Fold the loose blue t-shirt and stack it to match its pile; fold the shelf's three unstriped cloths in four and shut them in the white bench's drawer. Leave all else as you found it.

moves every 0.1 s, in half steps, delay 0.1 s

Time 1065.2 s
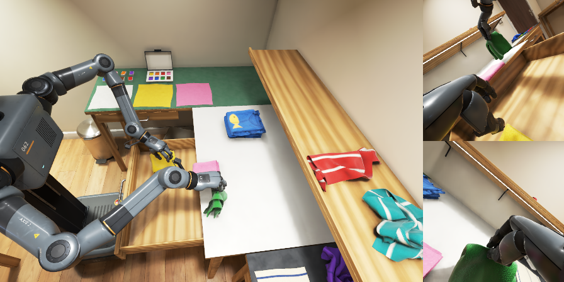C551 R513685345540591506591459512000t516536624i524552625m506553626r486543556e402660283 L443727406535593486414538535045t517484623i526423624m506423625r487460566e366640483

R543506508501500494500
R540506506501500494500
R538506505501500494500
R536506505501500494500
R532506505501500494500
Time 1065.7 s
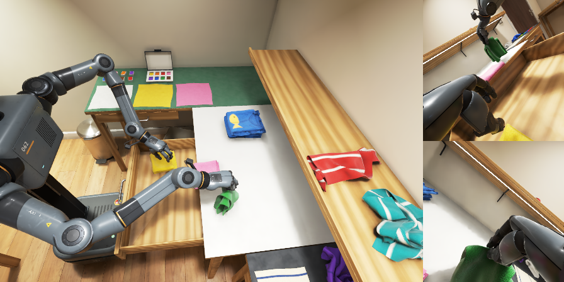C551 R525686347544589506589455512000t516536624i524552625m506553626r486543556e406661293 L443727406535593486414538535045t517484623i526423624m506423625r487460566e366640483

R530508504501500494500
R526506504
R514502502
R504500501
R500498500500500498500
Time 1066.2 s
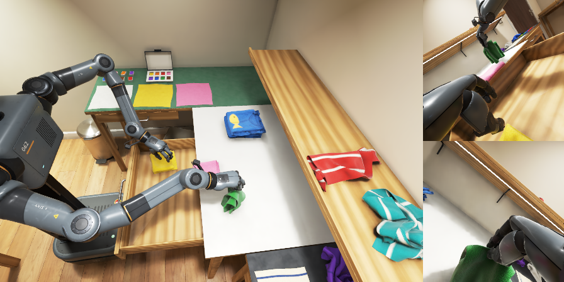C551 R530688348546588507588453512000t516536624i524552625m506553626r486543556e408661299 L443727406535593486414538535045t517484623i526423624m506423625r487460566e366640483

hold
hold
hold
hold
hold
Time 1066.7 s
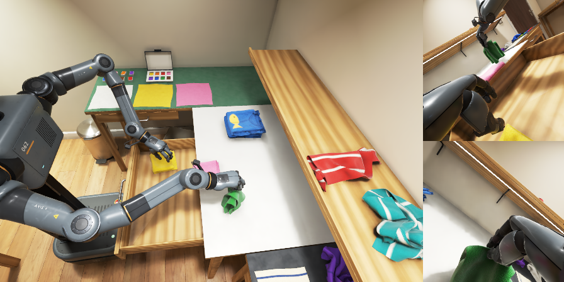C551 R530688348547588507587453512000t516536624i524552625m506553626r486543556e407661298 L443727406535593486414538535045t517484623i526423624m506423625r487460566e366640483

hold
hold
hold
hold
hold
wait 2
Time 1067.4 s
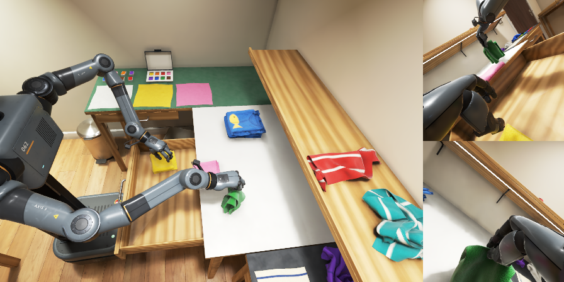C551 R530688348547588507587453512000t516536624i524552625m506553626r486543556e407661298 L443727406535593486414538535045t517484623i526423624m506423625r487460566e366640483

hold
R498500502
R492500501500500502500
R486502498499500504500
R480502497499500504500
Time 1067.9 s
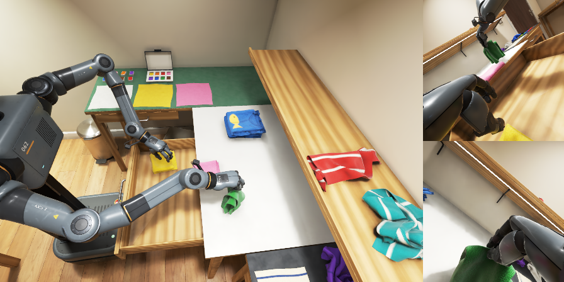C551 R529688348546589507588454512000t516536624i524552625m506553626r486543556e407661297 L443727406535593486414538535045t517484623i526423624m506423625r487460566e366640483

R478502497499500506500
R478502497499500506500
R476504497497500506500e497492479
R474506496497500508500
R474506498499500508500
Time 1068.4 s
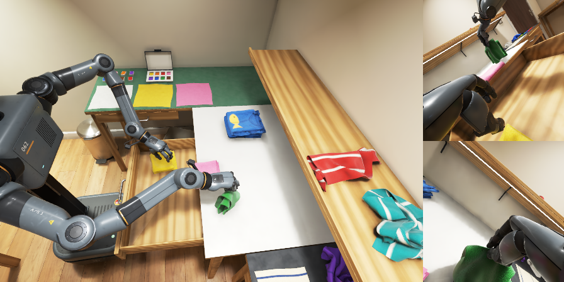C551 R523689347541591505590459512000t516536624i524552625m506553626r486543556e405660291 L443727406535593486414538535045t517484623i526423624m506423625r487460566e366640483

R472508496
R470508496
R468510495
R468514495
R468516495500500498500
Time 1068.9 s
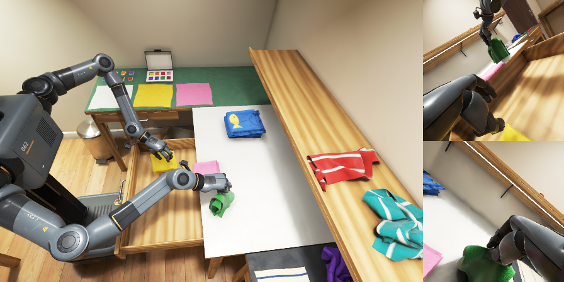C551 R514692346539592505591461512000t516536624i524552625m506553626r486543556e401663285 L443727406535593486414538535045t517484623i526423624m506423625r487460566e366640483

R468516497501500496500
R468518495501500496500
R468520495501500494500
R468522495501500490500
R470524498502500488500
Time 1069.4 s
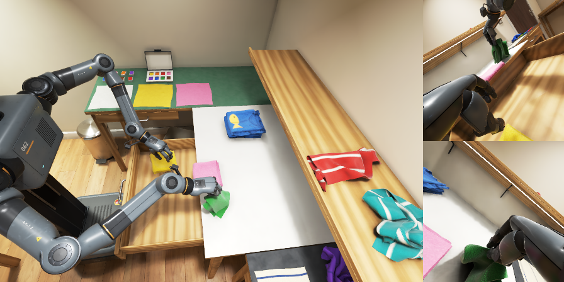C551 R506697345543590505589457512000t516536624i524552625m506553626r486543556e395669278 L443727406535593486414538535045t517484623i526423624m506423625r487460566e366640483

R470526498502500488500e474524482
R472528496502500488500
R474528496502500488500
R476528499502500488500
R478530497502500486500
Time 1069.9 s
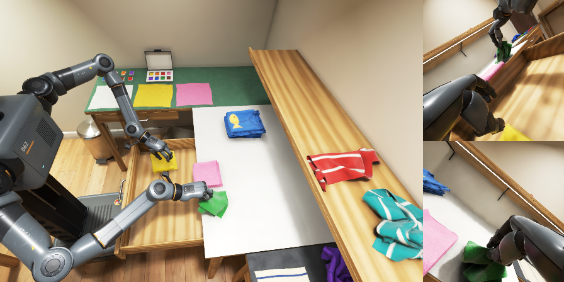C551 R498704344553585507584447511000t516536624i524552625m506553626r486543556e387677274 L443727406535593486414538535045t517484623i526423624m506423625r487460566e366640483

R478530497502500486500
R480532495502500486500
R482530495502500486500
R484530498502500486500
R486528498502500486500e477524505
